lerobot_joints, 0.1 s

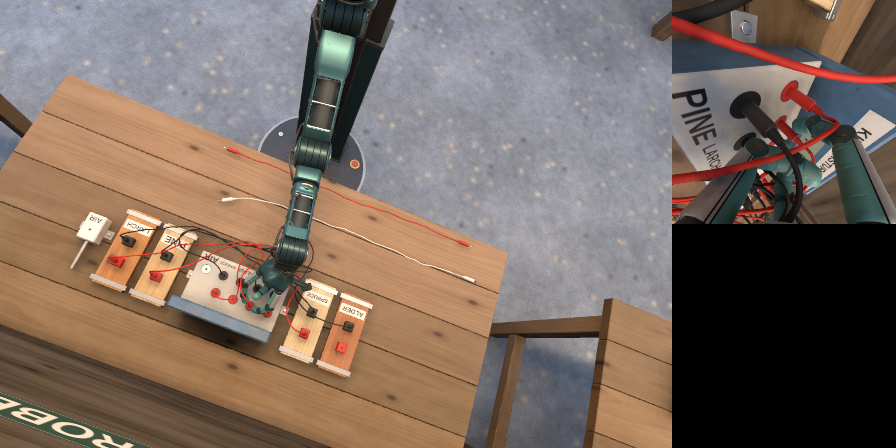R joints -10 51 54 -5 -95 32, 743 45 71, 71 -29 -64, 58 -25 77, 29, tips 0 29 107, 18 10 152, -17 10 152. Torso joints 637. Base. Camera 818 119 1194, -31 5 -95, -34 93 16
{"j1.pos": -9.9, "j2.pos": 50.6, "j3.pos": 53.5, "j4.pos": -5.1, "j5.pos": -95.0, "j6.pos": 31.9, "grip.pos": 20, "thumb_x.pos": 0.0, "thumb_y.pos": 29.0, "thumb_z.pos": 107.0, "index_x.pos": 17.5, "index_y.pos": 10.1, "index_z.pos": 152.2, "middle_x.pos": -17.0, "middle_y.pos": 9.8, "middle_z.pos": 152.5, "t1.pos": 637.4, "forward.pos": 0.0, "left.pos": 0.0, "turn_left.pos": 0.0}

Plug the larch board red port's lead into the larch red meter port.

{"j1.pos": -11.4, "j2.pos": 47.3, "j3.pos": 67.1, "j4.pos": -5.7, "j5.pos": -105.3, "j6.pos": 32.3, "grip.pos": 20, "thumb_x.pos": 0.0, "thumb_y.pos": 29.1, "thumb_z.pos": 106.9, "index_x.pos": 17.2, "index_y.pos": 10.1, "index_z.pos": 152.2, "middle_x.pos": -16.9, "middle_y.pos": 9.5, "middle_z.pos": 152.5, "t1.pos": 637.4, "forward.pos": 0.0, "left.pos": 0.0, "turn_left.pos": 0.0}
